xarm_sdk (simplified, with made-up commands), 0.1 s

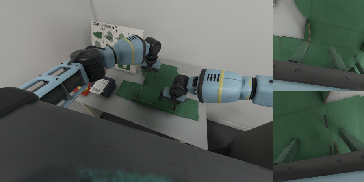R 505 -98 16, 19 -1 -98, -6 -100 0, 110. L 612 58 86, -1 -8 -100, -7 -99 8, 55. Base. Head 16 55. Camera 146 19 563, 56 16 -82, 28 -96 0
right.set_servo_cartesian([505.2, -98.2, 16.2, 180.0, -11.1, -3.6])
right.set_gripper_position(850)
left.set_servo_cartesian([611.7, 57.9, 85.7, 175.6, 0.3, -3.8])
left.set_gripper_position(424)
base.move(0.0, 0.0, 0.0)
head.move(16.0, 54.9)

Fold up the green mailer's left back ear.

right.set_servo_cartesian([503.1, -97.9, -4.8, 178.5, -10.1, -3.3])
right.set_gripper_position(848)
left.set_servo_cartesian([610.9, 32.3, 48.5, 174.7, 0.7, -4.0])
left.set_gripper_position(433)
base.move(0.0, -0.1, 0.0)
